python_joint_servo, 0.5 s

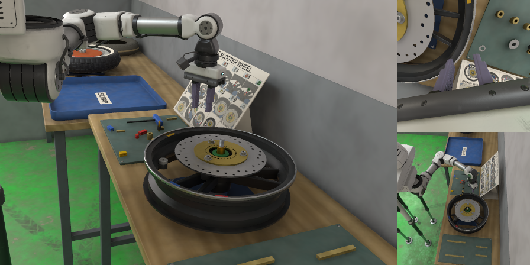R joints -73 96 82 110 82 96 109, 683 139 176, 0 0 -100, -54 84 0, 36. Torso joints 645. Base. Camera 249 -801 541, 38 83 -40, 92 -38 8
arm.servo_j([-1.271, 1.669, 1.428, 1.918, 1.427, 1.667, 1.908])
arm.gripper.move(0.036)
torso.move(0.645)
base.move(0.000, 0.000, 0.000)

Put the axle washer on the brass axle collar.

arm.servo_j([-1.339, 1.570, 1.569, 1.813, 1.575, 1.566, 1.980])
